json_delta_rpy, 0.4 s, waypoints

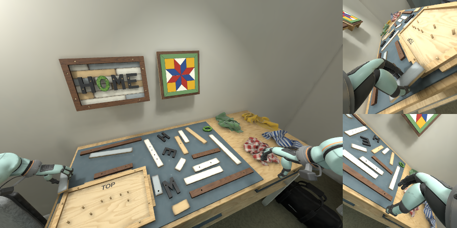R 398 -375 219, 0 -1 -100, 99 17 -1, 58, tips 13 4 105, 18 75 106, 3 75 105. L 434 517 58, 1 -2 -100, -52 85 -2, 30, tips 13 -18 104, 17 -60 105, 3 -61 105. Base. Head 0 27. Camera 134 6 622, 84 0 -54, 0 -100 0

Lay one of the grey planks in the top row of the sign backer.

{"right": {"position": {"x": -0.6, "y": -1.8, "z": -0.6}, "rotation": {"roll": 0.2, "pitch": -0.4, "yaw": 0.0}, "thumb": {"thumb_x": 0.1, "thumb_y": -0.3, "thumb_z": 0.0}, "index": {"index_x": 0.0, "index_y": 0.1, "index_z": 0.0}, "middle": {"middle_x": 0.0, "middle_y": 1.0, "middle_z": 0.0}}, "left": {"position": {"x": 0.3, "y": -1.2, "z": 0.7}, "rotation": {"roll": 0.1, "pitch": 0.2, "yaw": -0.1}, "grip": 0.19, "thumb": {"thumb_x": 1.3, "thumb_y": -12.9, "thumb_z": -2.6}, "index": {"index_x": -0.2, "index_y": 7.5, "index_z": -1.4}, "middle": {"middle_x": 0.2, "middle_y": 4.9, "middle_z": -2.0}}, "base": {"forward": -5.8, "left": -102.6, "turn_left": 9.6}, "head": {"pan": 0.0, "tilt": 0.1}}
